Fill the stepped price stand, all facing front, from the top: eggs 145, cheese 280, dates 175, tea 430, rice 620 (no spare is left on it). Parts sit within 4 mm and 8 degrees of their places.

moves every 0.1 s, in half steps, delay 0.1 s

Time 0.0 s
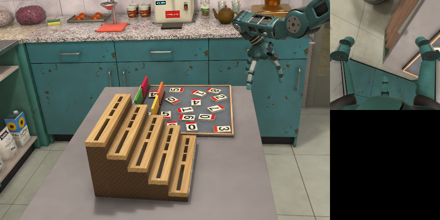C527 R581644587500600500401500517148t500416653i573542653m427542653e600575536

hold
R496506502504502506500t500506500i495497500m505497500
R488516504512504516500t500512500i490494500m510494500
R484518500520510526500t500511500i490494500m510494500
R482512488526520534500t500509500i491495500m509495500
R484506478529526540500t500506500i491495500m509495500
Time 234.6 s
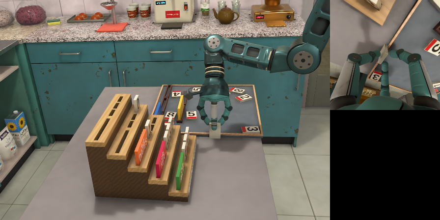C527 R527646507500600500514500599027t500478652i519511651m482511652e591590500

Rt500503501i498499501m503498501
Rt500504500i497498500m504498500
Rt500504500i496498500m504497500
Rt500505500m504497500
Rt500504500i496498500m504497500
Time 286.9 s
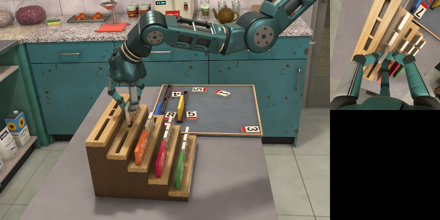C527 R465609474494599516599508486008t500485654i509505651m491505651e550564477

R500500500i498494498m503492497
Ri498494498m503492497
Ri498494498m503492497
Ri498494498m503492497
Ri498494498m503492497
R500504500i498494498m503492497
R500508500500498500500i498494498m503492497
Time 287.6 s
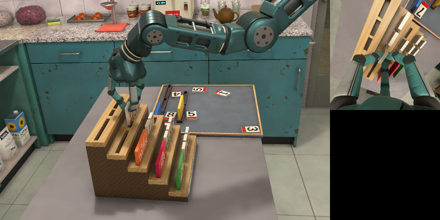C527 R465609474494599515599508485008t500485654i509505651m491505651e550564477

R500508502i498494498m503492497
R500508500i498494498m503492497
R500506498i498494498m503492497
R500504496i498494498m503492497
R500504494i498494498m503492497
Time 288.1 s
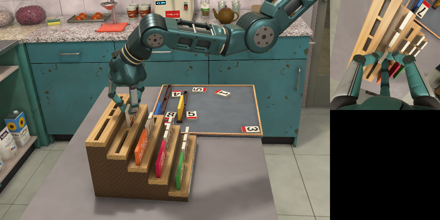C527 R465611474494599515599508486008t500485654i509505651m491505651e550564477

R498506494498500500500i498494498m503492497
R498506500494500502500i498494498m503492497
R500506508488500502500i498494498m503492497
R502508510486500502500i498494498m503492497
R502508508488500502500i498494498m503492497
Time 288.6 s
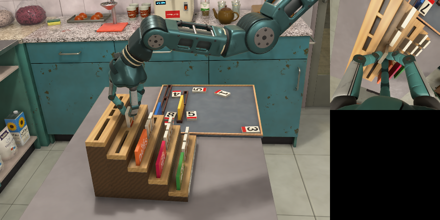C527 R465613474493599510599508486008t500485654i509505651m491505651e551565478

R502510508488500502500i498494498m503492497
R500508506490500502500i498494498m503492497
R500504504i498494498m503492497
R500504502i498494498m503492497
Ri498494498m503492497
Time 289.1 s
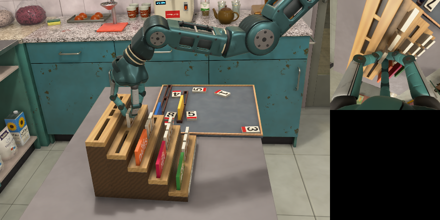C527 R465615475492600501599508485008t500485654i509505651m491505651e552567482

R500500500i498494498m503492497
Ri498494498m503492497
Ri498494498m503492497
Ri498494498m503492497
Ri498494498m503492497
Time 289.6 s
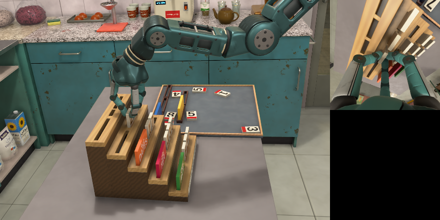C527 R465615476492600501599508485008t500485654i509505651m491505651e552567482

Ri498494498m503492497
Rt500512494i499495498m503494497
Rt500505498i499498500m501497499
Rt500499500i501500500m499500500
Rt500499500m499501500
Rt500499500i502501500m498501500
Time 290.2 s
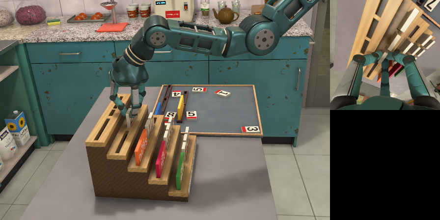C527 R465615476492600501599508485009t500483654i510506651m491505651e552567482

Rt500499499i503502500m497501500
Rt500496499i505503500m495503500
Rt500497499i506503501m495503501
Rt500499499i504502501
hold
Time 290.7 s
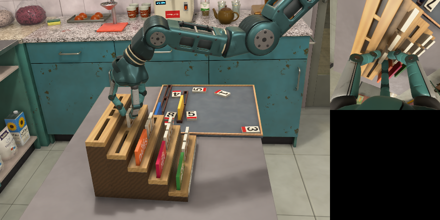C527 R465615476492600501599508485019t500479653i514508651m486508651e552567482

Rt500501500
R500488502
R500474502m499501501
R506460510498506500500
R514454524496516500500t500499500i502501501m498501501
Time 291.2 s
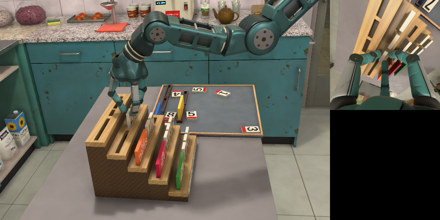C527 R465611476492600501598508485021t500480653i516509652m484509652e552567482

R535470556492538500500t500493500i507504501m494504500
R561494591488560500500t500489500i511506501m490506500
R575516611484572500500i509505500
R577532615484574502500
R575540613486574502500
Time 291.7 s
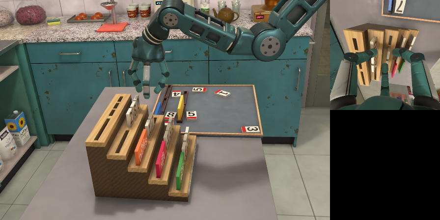C527 R479608497489599494580505440043t500470653i526515653m474515653e559574489

R575544611486574502500
R575544609486576502500
R575544607488576502500
R577542607492574504500
R579542607492574506500
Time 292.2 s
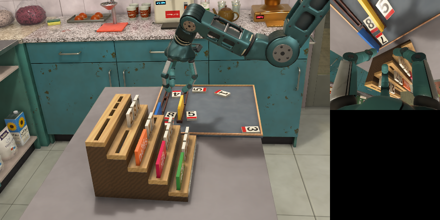C527 R499620527481598492521496402045t500469653i527516653m473515653e574583499

R579540605494576506500
R579540603496576506500
R581542603496576506500
R581540601498576508500
R581540601500578508500
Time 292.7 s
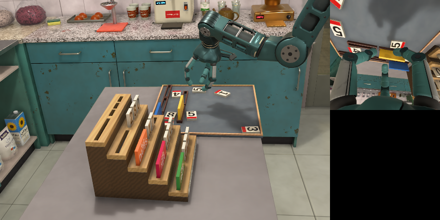C527 R521631556471596503451488413045t500469653i527516653m473515653e584587506

R581540599500576508500
R579542593502572508500
R575550585502568506500
R551550557502548504500
R526542524502522502500
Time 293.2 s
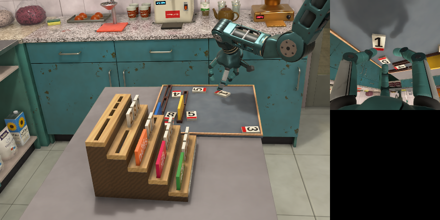C527 R543644582473594523409483463045t500469653i527516653m473515653e588586514

R508526506
R502510500500502500500
hold
hold
R498508498
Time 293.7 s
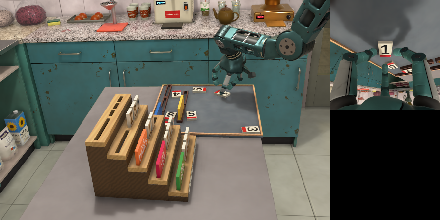C527 R545648583474593525407482468045t500469653i527516653m473515653e589586516

R500518498
R500520498
R500516500
R500508500
R500506500t500503500i497499500m503498500
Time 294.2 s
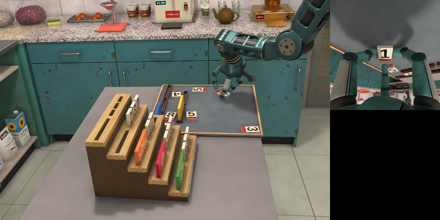C527 R545652583474593525407483468045t500470653i527515652m473515653e588586516

R500508500t500505500i496498500m505497500
Rt500505500i496498500m505497500
R498508500t500502499i498499499m503499498
Rt500503498i495497498m504498497
Rm503499498
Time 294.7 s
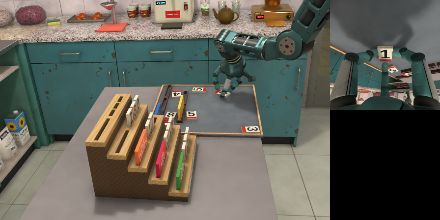C527 R545652583474593525407483468038t500472652i525515652m479512652e588585516

R498506500t500505499i494497499m503498499
R498498500m502499500
R498492498
R500484500t500504499i496498499m500500501
R500480500t500503499i495497498
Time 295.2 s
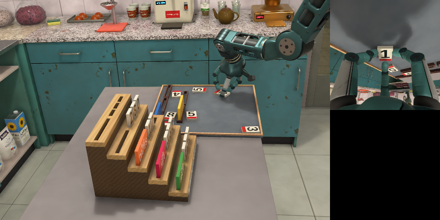C527 R545651583474593525407483468035t500473652i525514653m482511651e588586516

R500482500
R500486498
R500492500
hold
hold
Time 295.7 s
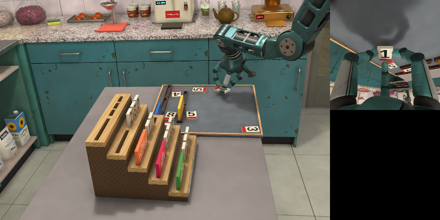C527 R545648583474593525407482468035t500472652i524514652m481511651e589586516

R516496506500514500500
R536494514502530500500
R562490527502554500500
R586488537502576500500
R599486543504588500500
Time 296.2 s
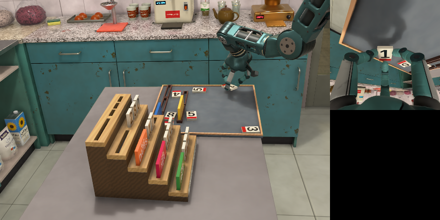C527 R555646588483593533402482498035t500472652i524514652m481511651e590586517

R601492541504588500500
R586508531504570500500
R562524519504550500500
R534528508502526500500
R512524502502508500500
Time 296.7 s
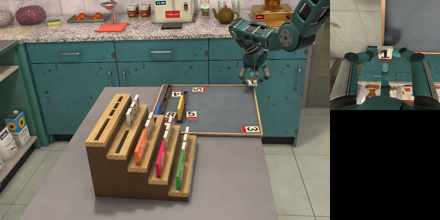C527 R578648596506592540420481557035t500472652i524514652m481511651e592583526

R500520498
R498514498
R498512500
R498514500
hold
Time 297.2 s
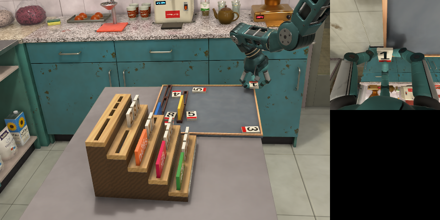C527 R579652596507591540421480558035t500472652i524514652m481511651e592582527

R500502500
R500490500
R498478502500504502500t500505498m501500499
R490466508504524506500t500505499i497498499m500500499
R484462514508548512500
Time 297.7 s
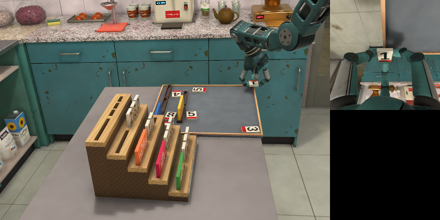C527 R578649597507591540423479561035t500472652i524514652m482510651e592582527

R478474520512568520500t500504499i496497499
R478490522514580526500
R476498522514586526500
R476500522512586526500
R476500520512588526500
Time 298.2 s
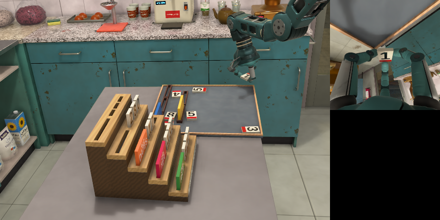C527 R572645602518589542485460591035t500473653i525514652m482511650e590577535

R478498518510588526500
R476498518508588526500i494496498
R476498520508588526500
R478498520506588526500
R478498520504586526500
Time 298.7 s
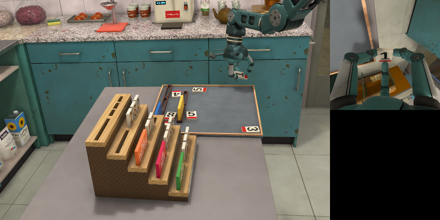C527 R566644607527591530566460564035t500472653i525514652m482511650e588571542

R476498522502586528500
R478498520502586528500
R478498520500588528500
R478500520498586530500
R478504520498586532500
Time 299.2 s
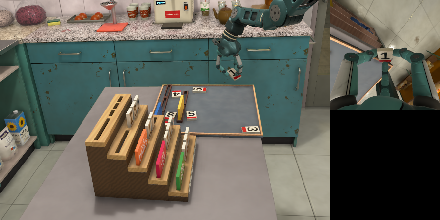C527 R559644612519598509598482491035t500472653i525514652m482511650e590568546

R480510516496580530500
R482522502496560524500
R488534490498540516500
R494534484500520506500
R496522486i496497499m500500501
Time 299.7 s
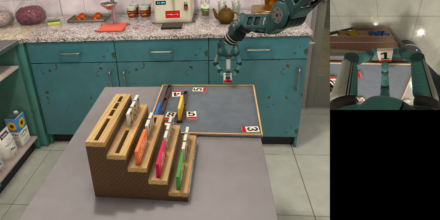C527 R554650613500600500579500438035t500472653i525514652m482511650e591570545

R498506490
R500494490
R498486488
R496482486
R496482484
